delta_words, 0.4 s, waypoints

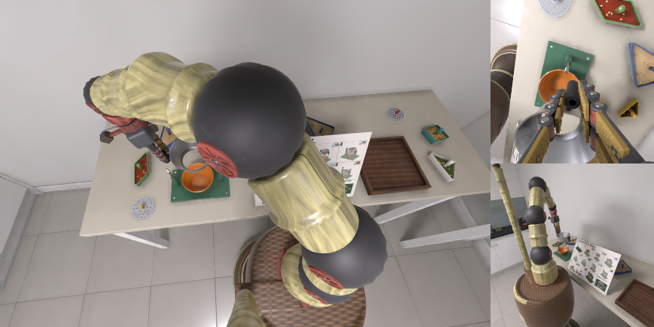R -278 622 356, 9 100 4, -44 1 90, 20. Camera 871, 0 89 46, 100 0 0

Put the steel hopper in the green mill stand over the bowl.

R left 15 down 9 near 15 tipaway 0 close 20
